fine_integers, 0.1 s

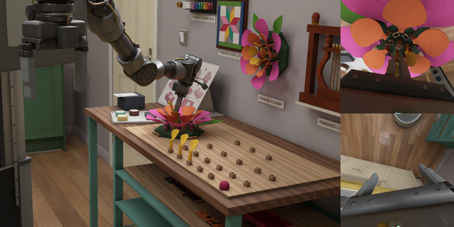R 505 -278 1261, 0 0 -100, 0 100 0, 110. L 13 819 954, -25 -12 -96, 44 -90 0, 10. Base. Camera 1203 -893 1432, -57 79 -23, 81 59 2
50456,-27826,126057,-4,-31415,-8,11000,1255,81935,95395,29704,6891,-4154,966,0,0,0

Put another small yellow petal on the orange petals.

50478,-27819,126049,-5,-31414,-8,11000,1181,81876,93727,29713,6888,-4159,917,0,2,0
